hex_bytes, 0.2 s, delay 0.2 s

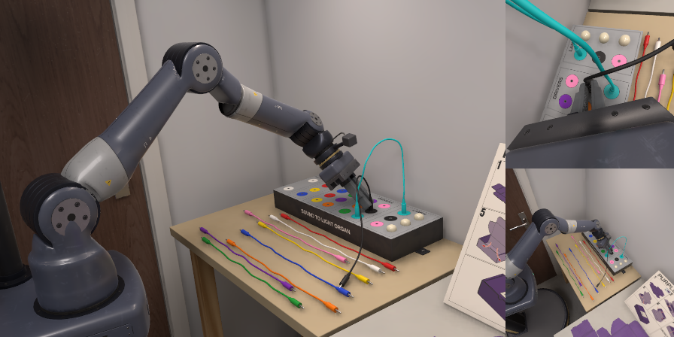R 214 477 1167, 55 78 -30, -48 0 -88, 9. Base. Camera 554, -3 30 95, 99 11 0

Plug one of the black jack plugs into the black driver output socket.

7F680180C800800800FFB800800800
